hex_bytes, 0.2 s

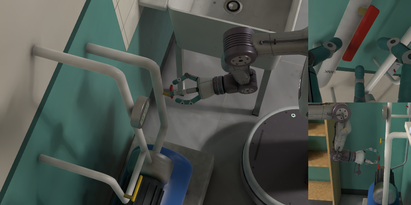R -51 1486 662, -97 23 -2, 2 -1 -100, 52, tips 0 -33 123, 28 16 123, -28 16 123. Camera 2488, -8 92 39, 100 8 0

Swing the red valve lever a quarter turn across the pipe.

80E80784D80D7998008FB800800800800800800800800800
